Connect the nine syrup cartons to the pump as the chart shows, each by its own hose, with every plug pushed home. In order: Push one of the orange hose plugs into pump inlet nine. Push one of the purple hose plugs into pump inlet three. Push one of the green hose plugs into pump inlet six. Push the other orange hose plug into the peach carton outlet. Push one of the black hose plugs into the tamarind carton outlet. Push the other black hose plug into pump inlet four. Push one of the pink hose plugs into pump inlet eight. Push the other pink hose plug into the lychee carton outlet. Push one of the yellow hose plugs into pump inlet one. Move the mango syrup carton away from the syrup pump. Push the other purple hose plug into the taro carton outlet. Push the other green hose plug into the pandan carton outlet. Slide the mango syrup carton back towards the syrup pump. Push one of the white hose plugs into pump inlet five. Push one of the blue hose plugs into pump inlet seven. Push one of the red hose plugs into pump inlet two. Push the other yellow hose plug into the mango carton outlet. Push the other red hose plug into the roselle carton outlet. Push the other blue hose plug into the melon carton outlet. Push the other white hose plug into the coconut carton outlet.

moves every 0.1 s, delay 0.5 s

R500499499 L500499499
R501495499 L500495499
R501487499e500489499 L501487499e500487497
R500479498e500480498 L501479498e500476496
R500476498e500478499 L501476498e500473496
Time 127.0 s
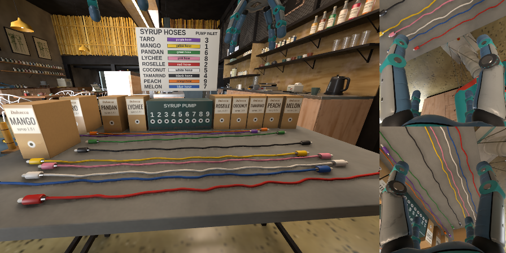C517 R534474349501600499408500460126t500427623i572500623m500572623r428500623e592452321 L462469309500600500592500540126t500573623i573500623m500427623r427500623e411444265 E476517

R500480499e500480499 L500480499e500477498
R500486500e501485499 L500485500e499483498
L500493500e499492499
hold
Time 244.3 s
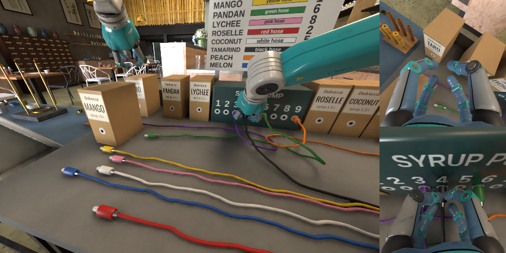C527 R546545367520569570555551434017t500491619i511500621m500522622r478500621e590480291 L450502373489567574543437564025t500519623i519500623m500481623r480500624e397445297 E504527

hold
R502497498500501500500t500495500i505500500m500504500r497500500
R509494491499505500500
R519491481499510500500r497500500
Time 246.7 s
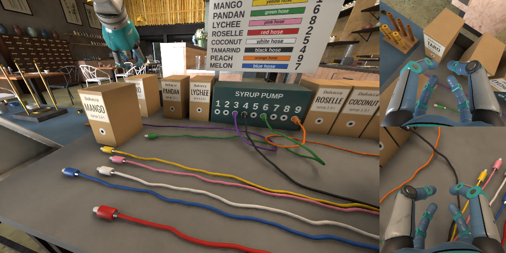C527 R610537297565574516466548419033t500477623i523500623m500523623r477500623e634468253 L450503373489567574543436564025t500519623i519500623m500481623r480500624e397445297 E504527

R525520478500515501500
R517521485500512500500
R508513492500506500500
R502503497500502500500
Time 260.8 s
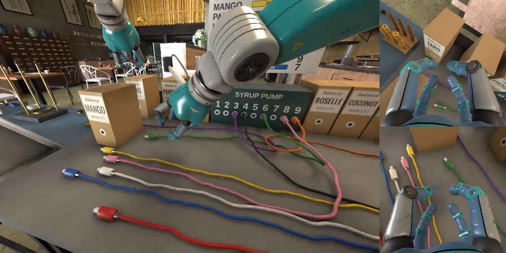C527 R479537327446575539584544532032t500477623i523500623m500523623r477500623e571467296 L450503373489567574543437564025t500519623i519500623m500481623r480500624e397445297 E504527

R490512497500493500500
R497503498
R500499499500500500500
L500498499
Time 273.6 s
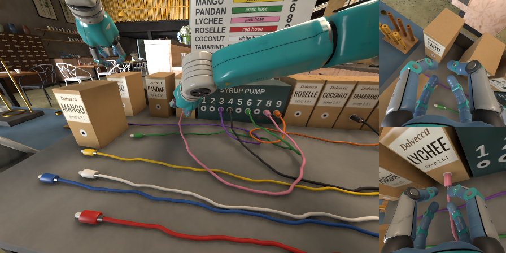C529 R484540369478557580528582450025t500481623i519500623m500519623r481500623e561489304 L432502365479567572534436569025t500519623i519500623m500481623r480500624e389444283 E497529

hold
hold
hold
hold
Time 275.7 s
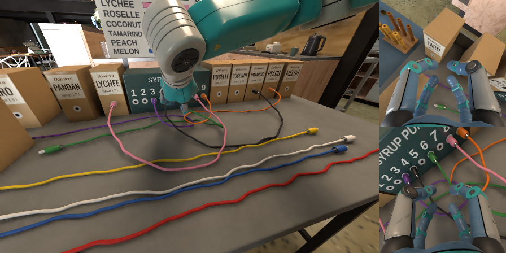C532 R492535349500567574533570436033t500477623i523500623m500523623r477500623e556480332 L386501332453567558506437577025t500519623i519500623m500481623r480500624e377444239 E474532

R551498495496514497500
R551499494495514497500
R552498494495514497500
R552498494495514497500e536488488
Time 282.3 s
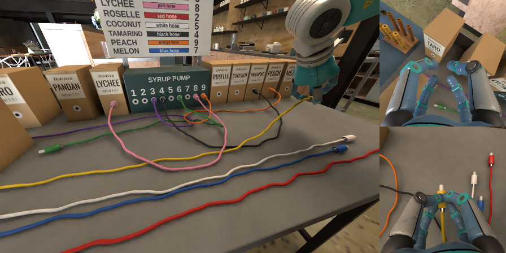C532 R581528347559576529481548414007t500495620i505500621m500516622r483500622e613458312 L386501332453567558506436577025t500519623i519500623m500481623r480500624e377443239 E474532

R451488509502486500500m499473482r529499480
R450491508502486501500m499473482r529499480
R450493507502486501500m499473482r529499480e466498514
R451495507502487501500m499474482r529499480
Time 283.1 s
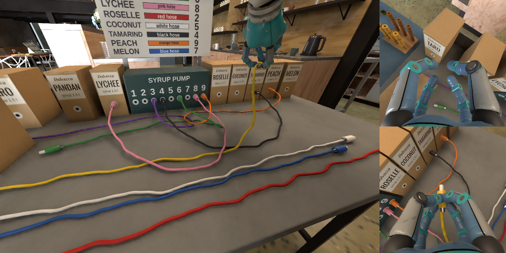C532 R543510359540573555518553417007t500496620i505500621m500516622r483500622e592454325 L386501332453567558506437577025t500519623i519500623m500481623r480500624e377444239 E474532

R450508503502487501500m498474482r529499480
R451510502502486501500t500517487i472500476m498472480r531499478
R452512501502486502500m498472480r531499478
R453514501502487502500t500519484i469500471m498469476r534499473
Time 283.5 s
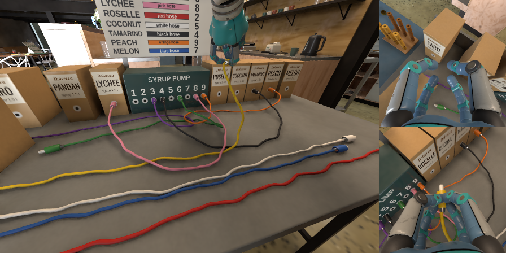C532 R521509363527571565534556424007t500496620i505500621m500516621r483500622e577455330 L386501332453566558506436577025t500519623i519500623m500481623r480500624e377443239 E474532

R453515500502487502500t500522482i467500467m498466472r537499470e469511499
R452516499501486502500t500522481i466500465m498464470r538499468e471510497
R453519496501486502500m498464470r538499468
R456523492502486502500m498464470r538499468
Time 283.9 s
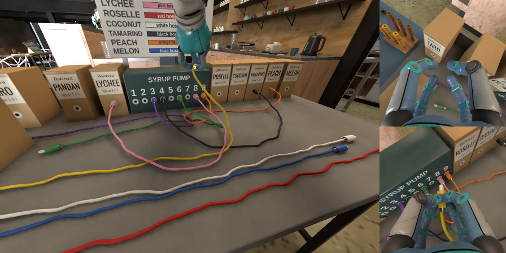C532 R496513365511569571549558436006t500496620i505500621m500516621r483500622e559460332 L386501332453567558506437577025t500519623i519500623m500481623r480500624e377443239 E474532

R459527488502485502500m498464470r538499468
R462531485502486502500m498464470r538499468
R467531489501488502500m498464470r538499468
R474528496501491501500m498464470r538498468
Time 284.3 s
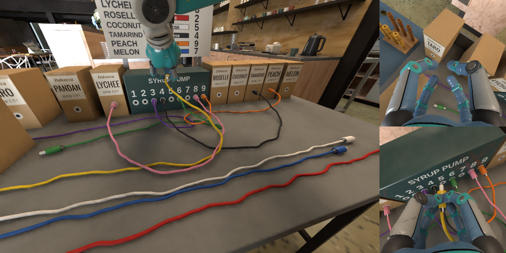C532 R477521365496568573558561446006t500496619i505500621m500516621r483500622e548464332 L386501332453566558506436577025t500519623i519500623m500481623r480500624e377444239 E474532

R483523507501495501500m498464470r538498468
R491518514500498501500m498464470r538498468
R497509511t500519484i468500469m498467473r535498472
Rt500515489i473500478m497473481r529498480
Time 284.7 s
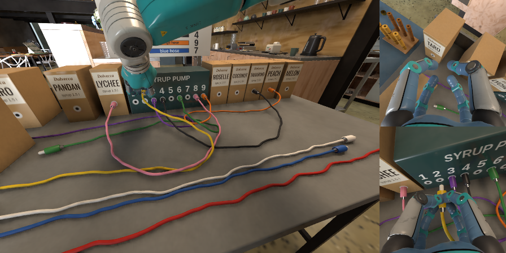C532 R456535360478566572568563463006t500497619i505500621m500516622r483500622e535476328 L386501332453567558506436577025t500519623i519500623m500481623r480500624e377443239 E474532

Rt500514490i474500479m497473482r529498481
Rm497473482r529498480
Ri474500478m497473482r529498480
Rm497473482r529498480
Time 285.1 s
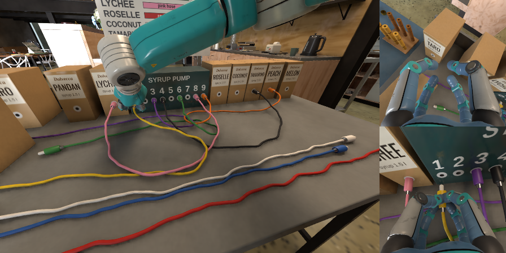C532 R449544364472566570569564467006t500497619i505500621m500516622r483500622e531482326 L386501332453567558506437577025t500519623i519500623m500481623r480500624e377443239 E474532

Rt500515489m497473482r529498480
Rm497473482r529498480
R499498503m497473482r529498480
R498498508499500500500m497473482r529498480
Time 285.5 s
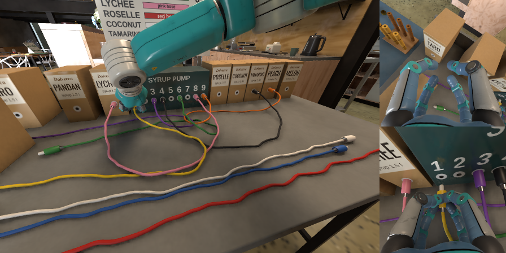C532 R449545364472566570569564468006t500496619i505500621m500516622r483500622e531482326 L386501332453567558506436577025t500519623i519500623m500481623r480500624e377443239 E474532

R498498509m497473482r529497480
R498498507m497473482r529497480
R498498506m497473482r529497480
R499498506m497473482r529497480
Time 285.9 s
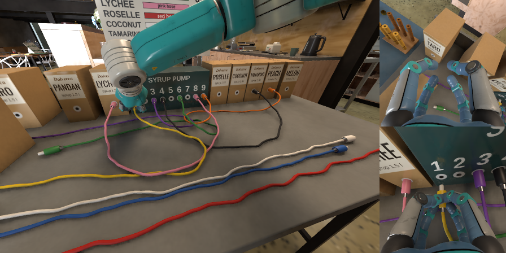C532 R449545364472566570569564468006t500496619i505500621m500516622r483500622e531482326 L386501332453567558506436577025t500519623i519500623m500481623r480500624e377443239 E474532

R499499506m497473482r529497480
R498498508m497473482r529497480
R498498510t500517487i471500474m497470478r532497476
R498498511t500519484i468500469m497467474r535498472
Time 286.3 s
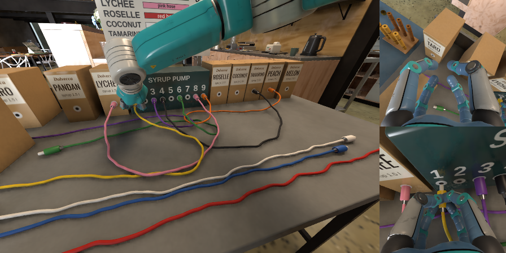C532 R448545368472566570569564467006t500496619i505500621m500516622r483500622e530482325 L386501332453567558506437577025t500519623i519500623m500481623r480500624e377443239 E474532

R498498510t500521481i465500464m497464469r538498467
R499498508m497464469r538498467
Rm497464470r538498468
Rm497464469r537498468
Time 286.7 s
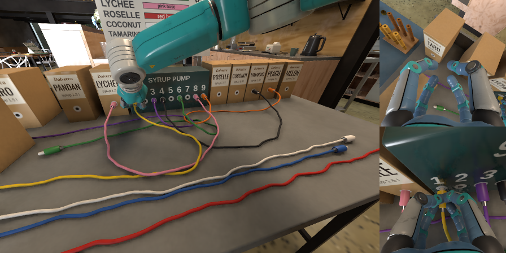C532 R447545371472567569569564467006t500497619i506500621m500516622r483500622e528483325 L386501332453566558506436577025t500519623i519500623m500481623r480500624e377443240 E474532

Rm497464469r537498468
Rm497464469r537498468
Rt500520483i467500466m498465471r536498470
R500498504t500510493i481500487m498481489r520498489
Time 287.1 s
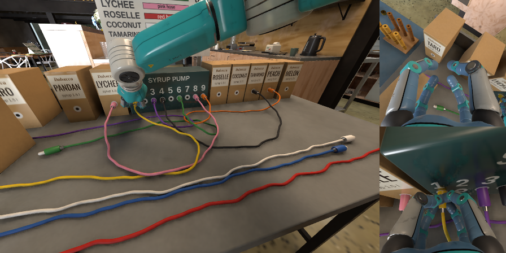C531 R446545372472567569570564467005t500497619i505500621m500516622r483500622e528483325 L386501332453566558506436577025t500519623i519500623m500481623r480500624e377444240 E474532

R500498503t500499500i499500500m500499500r500500501
R501498501t500498500i501500500m500501500r499500500
R501499500t500498500i502500500m500502500r498500500
R501500499t500498499i503500499m500503500r497500499
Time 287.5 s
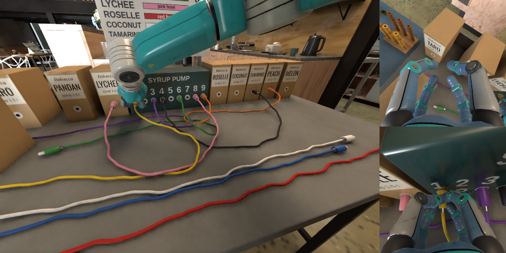C531 R446545372472567569570564467005t500497619i505500621m500516622r483500622e528483325 L386501332453566558506436577025t500519623i519500623m500481623r480500624e377444240 E474532

R501499498t500498499
R502499496m500503500r497500500
R502498493e500496501
R504497489m500500499
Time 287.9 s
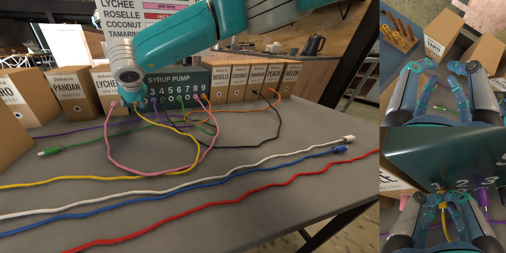C532 R446544372472566569569564467011t500494620i508500622m500518622r481500623e528483325 L386501332453566558506436577025t500519623i519500623m500481623r480500624e377444240 E474532

R505493484t500494502i506500501m500498500r501500500
R506488479t500492503i507500501m500497501r502500501
R507481475t500492503i507500501r504500501
R506484479t500495502i505500501m500499501r503500501
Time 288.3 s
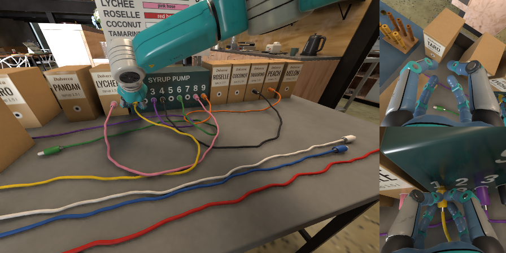C532 R447545371472566569569564467016t500492619i510500621m500521622r478500622e529482325 L386501332453567558506437577025t500519623i519500623m500481623r480500624e377443239 E474532

R503492490t500497501
Rt500498501
hold
R500498499
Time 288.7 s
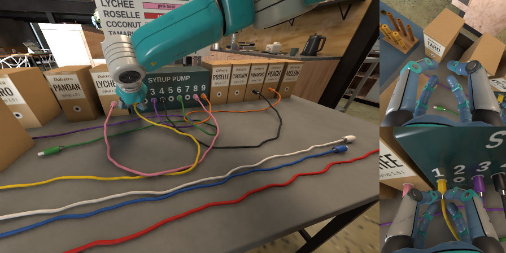C532 R448542365472566570569564467020t500487621i514500622m500520622r478500622e531480326 L386501332453567558506437577025t500519623i519500623m500481623r480500624e377443239 E474532

E509499
E533497
E566495
E598492
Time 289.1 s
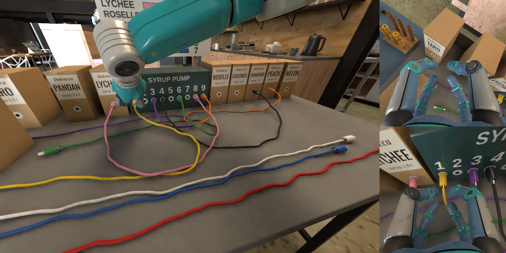C532 R450538360472566570569564467024t500482623i519500623m500519623r481500623e533477327 L386501332453567558506436577025t500519623i519500623m500481623r480500624e377443239 E474532

E622490
E631490
E625490
E604492
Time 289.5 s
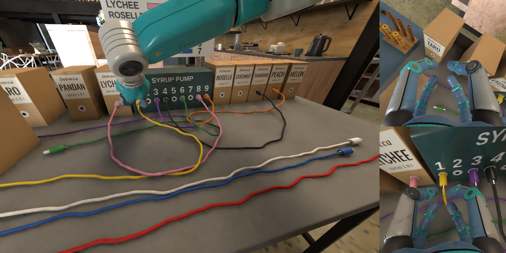C531 R455538362475566571568564464025t500481623i519500623m500519623r481500623e537477325 L390501336456567560509436577025t500519623i519500623m500481623r480500624e378444244 E477531

E570495
hold
hold
hold
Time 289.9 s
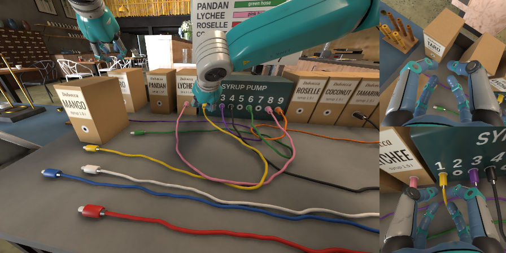C529 R519539365510566574544564437025t500481623i519500623m500519623r481500623e575478296 L449502372488567574543436564025t500519623i519500623m500481623r480500624e396444296 E504529

hold
hold
hold
hold
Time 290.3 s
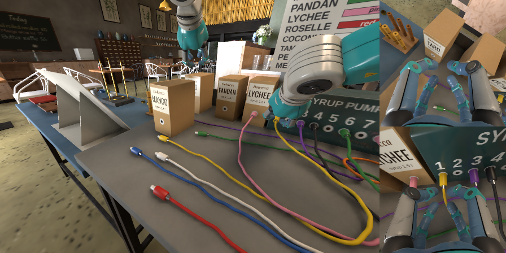C528 R566540347537566565518564425025t500481623i519500623m500519623r481500623e593478262 L504503379516567573563436544025t500519623i519500623m500481623r480500624e427445328 E525528

Lt500503502i505500502m500497501r495500501
Lt500517505i522500505m500483504r475500505
Lt500533505i545500502m500464504r451500501
Lt500542499i560500490m500454499r437500488
Lt500536495i550500485m500463495r448500482
Lt500522495m500478495
hold
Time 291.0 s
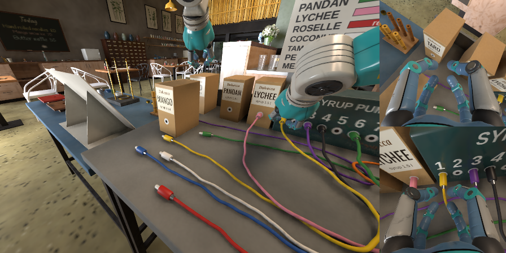C528 R567540347537566565517564425025t500481623i519500623m500519623r481500623e593478262 L505503379517567573564436543026t500520623i520500624m500480624r480500624e428445329 E526528

Li510500493r493500494
Lt500500499i508500494m500500499
L499491500500503501500t500495500m500505500
L499479501499507503500t500495500r499500499
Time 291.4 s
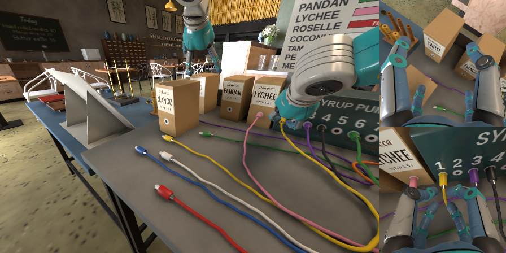C528 R567540347537566565517564425025t500481623i519500623m500519623r481500623e593478262 L505503379517567573564436543112t500563626i577500621m500437626r419500619e428445329 E526528

L498466501498511506500t500495500m500504500
L497458502497514508500t500496500m500504500
L497454503497516508500t500497500m500504500
L497452503497517508500t500497500
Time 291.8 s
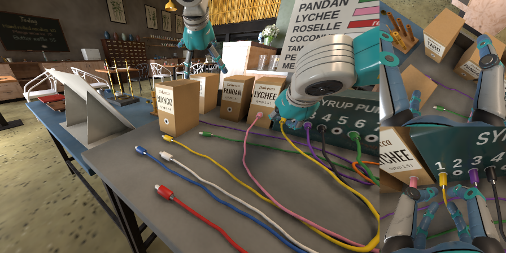C528 R567540347537566565517564425025t500481623i519500623m500519623r481500623e593478262 L505503379517567573564436543126t500573623i594500610m500428623r405500609e428445329 E526528

L497452503497517509500t500497501m500507501r501500501
L497452503498516509500t500485502i498500502m500524502r504500503
L492459500498516509500t500497501i500500499m500506501r500500501e497487493
L484469495498517509500t500488500i498500502m500516500r503500503e489490493
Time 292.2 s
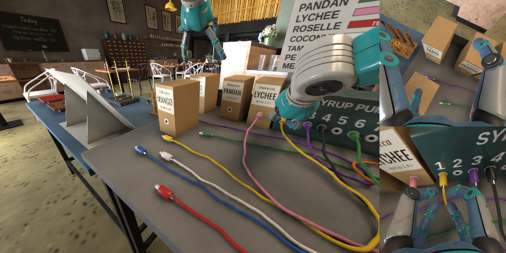C528 R567540347537566565517564425025t500481623i519500623m500519623r481500623e593478262 L505488380523571567577445533117t500565623i596500609m500435624r404500608e422437325 E526528

L476483487499517509500t500508498i502500498m500487498r498500498
L471498478500517509500t500508498
L473514476501516509500
L479529480502516509500r497500497
